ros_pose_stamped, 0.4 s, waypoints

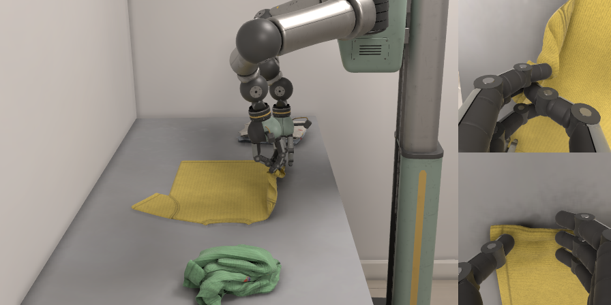R 296 -112 30, -2 5 -100, -14 99 5, 43, tips 0 -31 145, 23 30 147, 0 30 147, -23 30 147. L 309 197 122, -20 -8 -98, 95 22 -21, 0, tips 0 -2 140, 23 7 141, 0 -16 148, -23 7 140. Base. Camera 200 1886 763, 13 -93 -33, -99 -13 -3
right_pose: {position: {x: 0.2958, y: -0.1123, z: 0.0304}, orientation: {x: 0.068, y: -0.997, z: -0.026, w: 0.009}}
right_gripper: {position: 0.0433}
right_thumb: {thumb_x: 0.0000, thumb_y: -0.0312, thumb_z: 0.1447}
right_index: {index_x: 0.0230, index_y: 0.0299, index_z: 0.1466}
right_middle: {middle_x: 0.0000, middle_y: 0.0298, middle_z: 0.1466}
right_ring: {ring_x: -0.0230, ring_y: 0.0301, ring_z: 0.1466}
left_pose: {position: {x: 0.3092, y: 0.1968, z: 0.1224}, orientation: {x: -0.616, y: -0.780, z: 0.095, w: 0.053}}
left_gripper: {position: 0.0000}
left_thumb: {thumb_x: 0.0000, thumb_y: -0.0019, thumb_z: 0.1400}
left_index: {index_x: 0.0230, index_y: 0.0070, index_z: 0.1405}
left_middle: {middle_x: 0.0000, middle_y: -0.0158, middle_z: 0.1485}
left_ring: {ring_x: -0.0230, ring_y: 0.0069, ring_z: 0.1401}
base: {forward: 0.0000, left: 0.0000, turn_left: 0.000}

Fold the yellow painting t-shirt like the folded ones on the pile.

right_pose: {position: {x: 0.2954, y: -0.1121, z: 0.0267}, orientation: {x: 0.037, y: -0.999, z: -0.021, w: 0.005}}
right_gripper: {position: 0.0496}
right_thumb: {thumb_x: 0.0000, thumb_y: -0.0345, thumb_z: 0.1447}
right_index: {index_x: 0.0230, index_y: 0.0329, index_z: 0.1466}
right_middle: {middle_x: 0.0000, middle_y: 0.0330, middle_z: 0.1466}
right_ring: {ring_x: -0.0230, ring_y: 0.0329, ring_z: 0.1466}
left_pose: {position: {x: 0.3091, y: 0.1967, z: 0.1225}, orientation: {x: -0.616, y: -0.780, z: 0.095, w: 0.053}}
left_thumb: {thumb_x: 0.0000, thumb_y: -0.0165, thumb_z: 0.1301}
left_index: {index_x: 0.0230, index_y: 0.0066, index_z: 0.1404}
left_middle: {middle_x: 0.0000, middle_y: 0.0075, middle_z: 0.1393}
left_ring: {ring_x: -0.0230, ring_y: 0.0071, ring_z: 0.1399}
base: {forward: 0.0002, left: 0.0000, turn_left: 0.000}
